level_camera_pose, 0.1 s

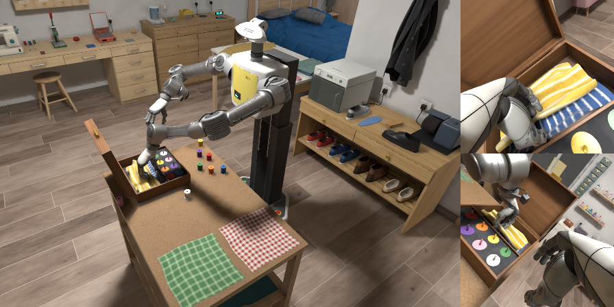R -383 887 1458, -9 99 -10, -65 -14 -74, 59, tips 12 13 134, 25 88 135, 6 88 135, -11 89 131. L -381 1000 1200, 22 97 15, 80 -26 54, 35, tips 14 -25 134, 25 -76 135, 7 -76 136, -12 -77 131. Base. Camera 1054, 1 59 81, 100 -2 0
R404722614491599490435486426059t500500500i500500500m500500500r500500500 L405750550522597515580474554035t500500500i500500500m500500500r500500500 B500500500

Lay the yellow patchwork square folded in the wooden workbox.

R404722614491599490435486426060t500499500i500501500 L405747550521597514580474554036m500499500
